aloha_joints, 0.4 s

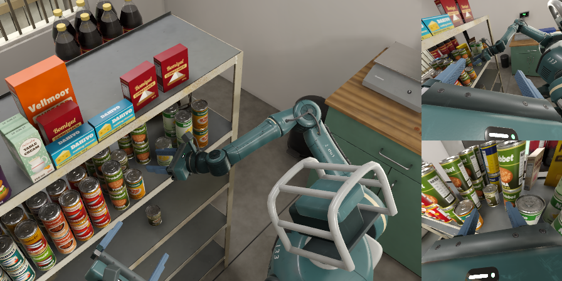R joints 121 16 -105 99 -137 50 89, 576 76 1189, 86 42 -30, 43 -90 -1, 60. L joints 45 76 21 101 -38 85 -44, 307 331 1349, 38 -91 -17, -86 -28 -43, 110. Torso joints 367. Camera -104 544 2143, 47 -49 -73, -72 -69 0
[0.785, 1.329, 0.366, 1.765, -0.659, 1.491, -0.765, 1.00, 2.111, 0.278, -1.840, 1.735, -2.387, 0.873, 1.552, 0.54, 0.367]

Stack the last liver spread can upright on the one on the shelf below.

[0.785, 1.329, 0.367, 1.765, -0.659, 1.491, -0.765, 1.00, 2.075, 0.231, -1.840, 1.609, -2.369, 0.802, 1.488, 0.57, 0.367]
